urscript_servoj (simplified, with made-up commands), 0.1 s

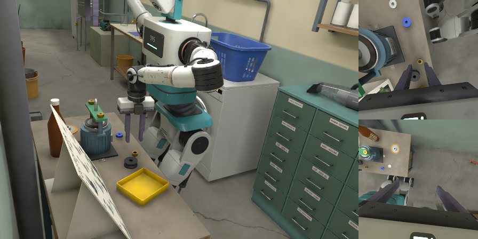R joints -17 131 54 102 136 -106 44, 340 -278 1206, 0 0 -100, 0 -100 0, 128. L joints 100 64 -116 136 81 -75 -23, 308 241 849, 0 0 -100, -100 10 0, 41. Torso joints 344. Base. Camera 699 1192 1432, -47 -77 -43, -87 48 11
right: servoj([-0.3015, 2.2806, 0.9348, 1.7753, 2.3731, -1.8453, 0.7679])
right: rq_move(0)
left: servoj([1.7470, 1.1150, -2.0196, 2.3785, 1.4095, -1.3144, -0.4007])
left: rq_move(174)
set_torso([0.344])
set_base([0.000, 0.000, 0.0000])

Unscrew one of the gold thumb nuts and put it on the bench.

right: servoj([-0.3015, 2.2813, 0.9352, 1.7724, 2.3734, -1.8470, 0.7666])
left: servoj([1.8662, 1.1067, -1.9743, 2.3591, 1.5721, -1.3828, -0.6085])
